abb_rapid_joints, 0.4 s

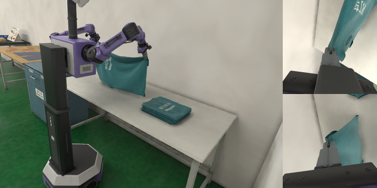R joints 157 49 30 110 -59 -61 -34, 566 -273 392, 53 4 -85, -84 -7 -53, 4. L joints 89 76 113 119 -69 -106 -11, 521 329 393, 53 4 -85, -85 -6 -53, 3. Torso joints 828. Base. Camera -669 -1258 696, 72 58 -38, 65 -75 9
T_ROB_R: MoveAbsJ [156.9,49.2,30.3,110.4,-58.7,-61.0,-33.5], vmax, fine, tool0;
T_ROB_R: g_MoveTo 3.8;
T_ROB_L: MoveAbsJ [89.2,75.8,112.8,118.7,-69.5,-105.6,-11.2], vmax, fine, tool0;
T_ROB_L: g_MoveTo 3.3;
Set_torso [828.4];
Set_base [0.0,0.0,0.0];

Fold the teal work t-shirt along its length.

T_ROB_R: MoveAbsJ [159.2,53.1,35.3,109.7,-62.6,-64.9,-29.9], vmax, fine, tool0;
T_ROB_R: g_MoveTo 0.8;
T_ROB_L: MoveAbsJ [91.1,71.1,117.9,114.8,-71.3,-107.5,-12.9], vmax, fine, tool0;
T_ROB_L: g_MoveTo 0.8;
